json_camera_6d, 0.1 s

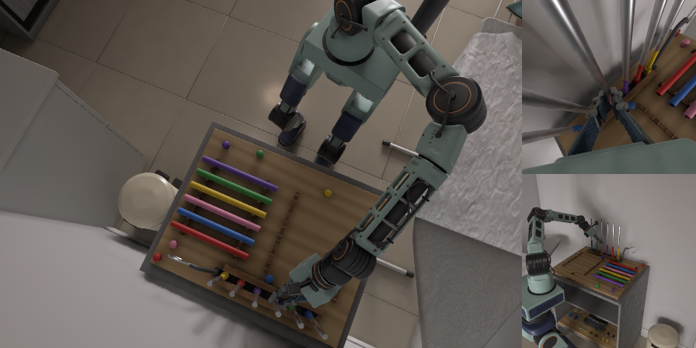R 45 323 903, -51 54 67, -59 -78 19, 10. Base. Camera 1100, -1 -22 -97
{"arm": {"position": [0.045, 0.323, 0.903], "rotation": [-0.625, 0.303, -0.719, -0.593, -0.783, 0.186], "gripper": 0.010}, "base": [0.000, 0.000, 0.000]}

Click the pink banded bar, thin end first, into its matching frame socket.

{"arm": {"position": [0.045, 0.325, 0.908], "rotation": [-0.620, 0.295, -0.727, -0.593, -0.783, 0.188], "gripper": 0.000}, "base": [0.000, 0.000, 0.000]}
